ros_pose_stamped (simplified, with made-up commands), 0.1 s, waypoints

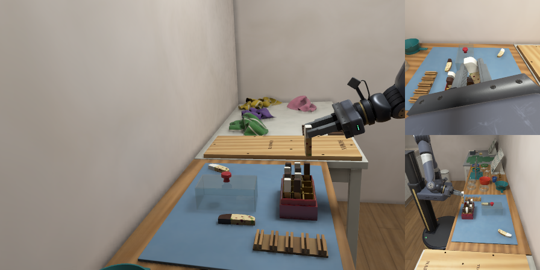R 400 -268 219, 94 12 -31, 21 -94 27, 26. Base. Camera 360 604 463, 37 -89 -27, -93 -36 -8
pose: {position: {x: 0.4000, y: -0.2684, z: 0.2187}, orientation: {x: 0.793, y: 0.169, z: 0.584, w: 0.046}}
gripper: {position: 0.0256}
base: {forward: 0.0000, left: 0.0000, turn_left: 0.000}

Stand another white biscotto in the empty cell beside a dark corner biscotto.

pose: {position: {x: 0.4001, y: -0.2577, z: 0.2107}, orientation: {x: 0.798, y: 0.076, z: 0.598, w: -0.008}}
gripper: {position: 0.0239}
base: {forward: 0.0004, left: 0.0005, turn_left: 0.000}
